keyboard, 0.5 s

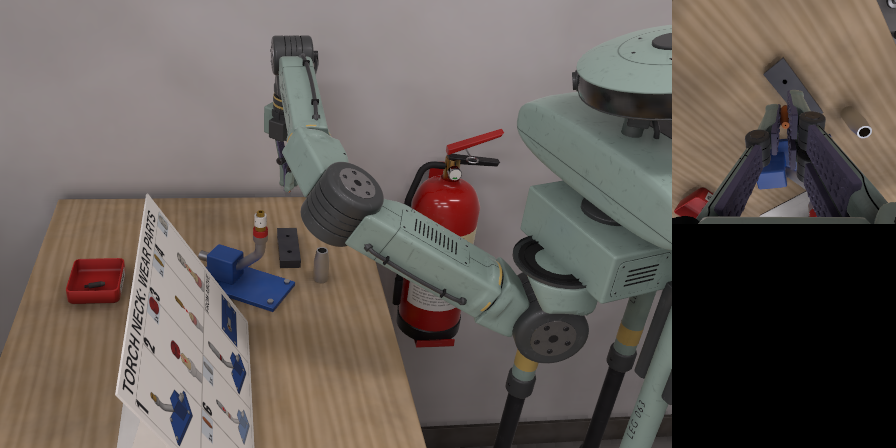R -50 713 1276, 0 100 0, 86 0 -52, 6. Base. Camera 863, 3 54 84, 100 -6 0

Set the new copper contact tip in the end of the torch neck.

> a15 r74 s55 q16 x2
